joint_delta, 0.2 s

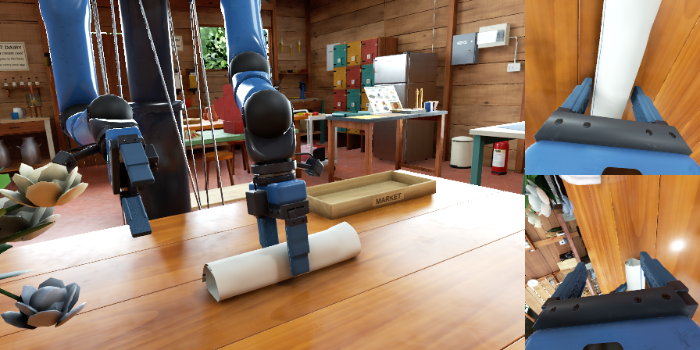R joints -5 -11 112 -6 -43 -83, 554 -189 131, 85 0 -52, -52 -1 -85, 94. L joints -23 36 48 -4 -76 -66, 627 1 23, 15 0 -99, 99 1 15, 72. Torso joints 751. Base. Camera 1090 -279 284, -86 46 -22, 48 88 -5

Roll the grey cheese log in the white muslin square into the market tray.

L500500501500500500476
